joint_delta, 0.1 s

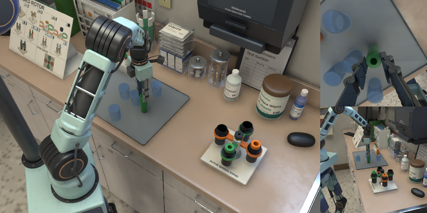R joints -17 31 36 108 -24 48 55, 355 333 109, 0 0 -100, 18 -98 0, 31. Torso joints 441. Base. Camera 145 -570 1077, 20 63 -75, 94 -33 -3

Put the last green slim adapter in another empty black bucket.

R505496503497504507494493 B500500500
